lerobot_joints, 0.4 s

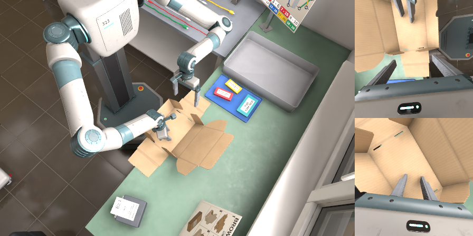R joints 82 31 -123 110 56 -46 41, 530 -102 837, 16 22 -96, 81 -59 0, 45. L joints 57 33 -74 127 55 -96 -1, 486 84 956, 19 -12 -97, -98 -8 -18, 126. Torso joints 828. Base. Camera 851 -450 2123, -25 32 -91, 74 67 4
{"right_j1.pos": 82.2, "right_j2.pos": 31.2, "right_j3.pos": -123.1, "right_j4.pos": 110.4, "right_j5.pos": 56.0, "right_j6.pos": -46.0, "right_j7.pos": 40.9, "right_grip.pos": 36, "left_j1.pos": 56.6, "left_j2.pos": 32.7, "left_j3.pos": -73.8, "left_j4.pos": 126.9, "left_j5.pos": 55.1, "left_j6.pos": -95.7, "left_j7.pos": -0.5, "left_grip.pos": 99, "t1.pos": 827.5, "forward.pos": 0.0, "left.pos": 0.0, "turn_left.pos": 0.0}

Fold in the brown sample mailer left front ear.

{"right_j1.pos": 81.2, "right_j2.pos": 30.9, "right_j3.pos": -123.3, "right_j4.pos": 109.1, "right_j5.pos": 55.6, "right_j6.pos": -45.0, "right_j7.pos": 40.5, "right_grip.pos": 36, "left_j1.pos": 57.8, "left_j2.pos": 27.5, "left_j3.pos": -76.1, "left_j4.pos": 122.1, "left_j5.pos": 54.2, "left_j6.pos": -98.8, "left_j7.pos": -0.1, "left_grip.pos": 99, "t1.pos": 826.6, "forward.pos": 0.0, "left.pos": -0.1, "turn_left.pos": 0.0}
